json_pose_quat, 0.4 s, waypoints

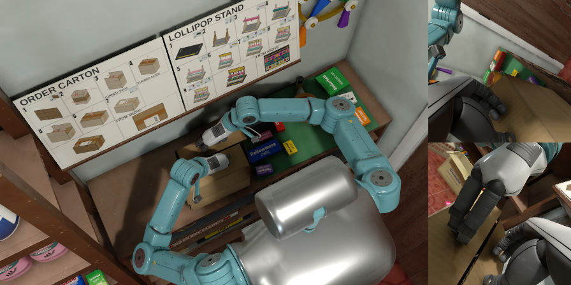R 477 50 228, 22 7 -97, 4 100 8, 31, tips 14 25 124, 21 71 126, 4 70 125. L 402 75 224, 34 -4 -94, 3 100 -4, 31, tips 13 -25 124, 21 -70 125, 4 -70 125. Base. Camera -154 285 1648, 40 -16 -90, -46 -89 -5
{"right": {"position": [0.477, 0.050, 0.228], "rotation": [0.112, 0.025, 0.993, 0.036], "gripper": 0.031, "thumb": [0.014, 0.025, 0.124], "index": [0.021, 0.071, 0.126], "middle": [0.004, 0.070, 0.125]}, "left": {"position": [0.402, 0.075, 0.224], "rotation": [0.175, 0.009, 0.984, -0.020], "gripper": 0.031, "thumb": [0.013, -0.025, 0.124], "index": [0.021, -0.070, 0.125], "middle": [0.004, -0.070, 0.125]}, "base": [0.000, 0.000, 0.000]}

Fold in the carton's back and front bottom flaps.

{"right": {"position": [0.483, 0.050, 0.206], "rotation": [0.069, 0.004, 0.997, 0.019], "gripper": 0.032, "thumb": [0.017, 0.023, 0.124], "index": [0.021, 0.070, 0.125]}, "left": {"position": [0.400, 0.076, 0.204], "rotation": [0.168, 0.000, 0.985, -0.029], "gripper": 0.032, "thumb": [0.015, -0.023, 0.124]}}
